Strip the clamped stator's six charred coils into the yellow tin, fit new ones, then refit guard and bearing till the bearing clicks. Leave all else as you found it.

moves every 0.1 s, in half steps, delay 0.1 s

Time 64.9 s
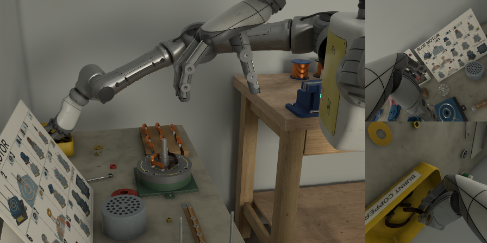C520 R395626562422550538496556417006t516537634i526559636m507559635r488547560e516556577 L516548417500600500597500524104t509510633i525388635m506387635r489387631e577513345

Rt500500499i500501500m500501500
Rt500499500i500501500m500501500
Rt499495500i500505500m500505500
Rt499494500i500509499m500508500r500498505
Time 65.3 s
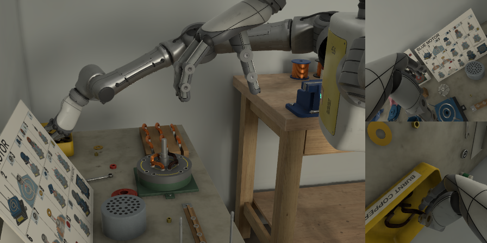C520 R395626562422550538496556417008t516537634i526560636m507561635r488547560e516557577 L516548417500600500597500524104t509510633i525388635m506387635r489387631e577513345

Rt499496500r501497507
Rt500499500r501497507
Ri500501500r500499506
R507496500t500501500
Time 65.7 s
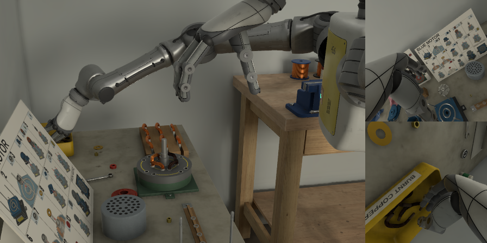C520 R395626562422550538496556418021t515532634i526569635m507569635r489544567e516557577 L516548417500600500597500524104t509510633i525388635m506387635r489387631e577513345

Rr500500503
hold
hold
R509482501501494498500t500502500m499499500
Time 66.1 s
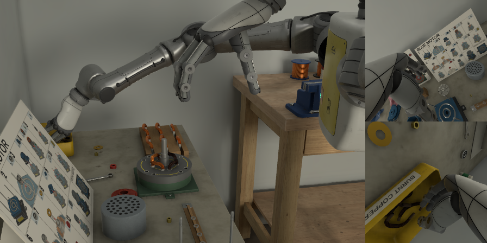C520 R395626562422550538496556417020t516533634i526569635m507569635r489543571e516556577 L516548417500600500597500524104t509510633i525388635m506387635r489387631e577513345

R512466500501488496500t500506499i500498500m499497499r500500499
R521466497500484493500t500501500i499500500m500499500r500500501
R530478494500482493500t500499500i500499500
R534484491500480493500r500500501
